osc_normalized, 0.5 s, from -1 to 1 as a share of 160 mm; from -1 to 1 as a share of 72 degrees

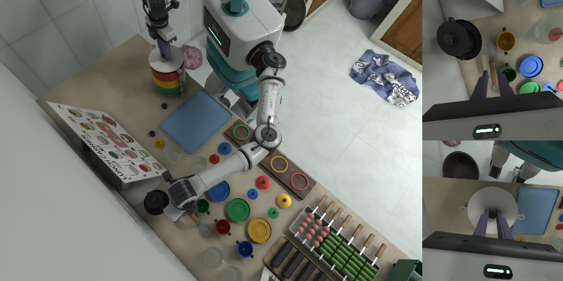R 338 -76 195, -1 0 -100, -22 97 1, 23. L 540 516 97, 0 0 -100, -95 -30 0, 26. Base. Camera 568 676 1045, -23 -34 -91, -88 48 4

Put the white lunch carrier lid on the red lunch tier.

[-0.005, -0.002, -0.084, 0.000, 0.000, 0.000, 1.00, 0.000, 0.000, 0.000, 0.000, 0.000, 0.000, 0.60, 0.000, 0.000, 0.000]
